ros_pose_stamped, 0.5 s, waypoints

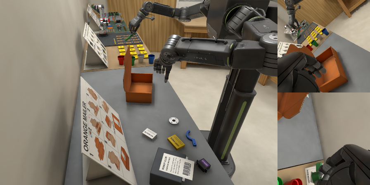R 571 -360 1068, 26 -21 -94, 63 77 0, 0, tips 12 31 104, 18 45 106, 4 42 103, -11 40 102, -23 42 92. L 372 262 1065, 5 -6 -100, -20 98 -7, 56, tips 13 -5 105, 18 -74 105, 3 -74 105, -10 -74 102, -24 -76 92. Base. Camera 428 978 1463, 7 -82 -57, -100 -8 -1
right_pose: {position: {x: 0.5711, y: -0.3602, z: 1.0681}, orientation: {x: 0.332, y: 0.928, z: -0.057, w: 0.162}}
right_gripper: {position: 0.0004}
right_thumb: {thumb_x: 0.0120, thumb_y: 0.0306, thumb_z: 0.1040}
right_index: {index_x: 0.0180, index_y: 0.0449, index_z: 0.1059}
right_middle: {middle_x: 0.0039, middle_y: 0.0422, middle_z: 0.1031}
right_ring: {ring_x: -0.0106, ring_y: 0.0400, ring_z: 0.1021}
right_little: {little_x: -0.0233, little_y: 0.0418, little_z: 0.0917}
left_pose: {position: {x: 0.3721, y: 0.2617, z: 1.0647}, orientation: {x: -0.100, y: 0.994, z: -0.034, w: 0.023}}
left_gripper: {position: 0.0559}
left_thumb: {thumb_x: 0.0125, thumb_y: -0.0051, thumb_z: 0.1047}
left_index: {index_x: 0.0178, index_y: -0.0735, index_z: 0.1052}
left_middle: {middle_x: 0.0034, middle_y: -0.0736, middle_z: 0.1051}
left_ring: {ring_x: -0.0105, ring_y: -0.0741, ring_z: 0.1023}
left_little: {little_x: -0.0236, little_y: -0.0757, little_z: 0.0915}
base: {forward: 0.0000, left: 0.0000, turn_left: 0.000}

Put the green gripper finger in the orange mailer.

right_pose: {position: {x: 0.5021, y: -0.2451, z: 1.0281}, orientation: {x: 0.343, y: 0.923, z: -0.057, w: 0.162}}
right_gripper: {position: 0.0000}
right_thumb: {thumb_x: 0.0156, thumb_y: 0.0488, thumb_z: 0.0970}
right_index: {index_x: 0.0168, index_y: 0.0307, index_z: 0.0997}
right_middle: {middle_x: 0.0039, middle_y: 0.0415, middle_z: 0.1026}
right_ring: {ring_x: -0.0106, ring_y: 0.0399, ring_z: 0.1021}
right_little: {little_x: -0.0233, little_y: 0.0408, little_z: 0.0917}
left_pose: {position: {x: 0.3046, y: 0.3568, z: 1.0147}, orientation: {x: -0.164, y: 0.986, z: -0.009, w: 0.041}}
left_gripper: {position: 0.0561}
left_thumb: {thumb_x: 0.0125, thumb_y: -0.0055, thumb_z: 0.1047}
left_index: {index_x: 0.0177, index_y: -0.0737, index_z: 0.1051}
left_middle: {middle_x: 0.0034, middle_y: -0.0738, middle_z: 0.1051}
left_ring: {ring_x: -0.0104, ring_y: -0.0743, ring_z: 0.1023}
left_little: {little_x: -0.0235, little_y: -0.0758, little_z: 0.0917}
base: {forward: 0.0001, left: 0.0003, turn_left: -0.001}
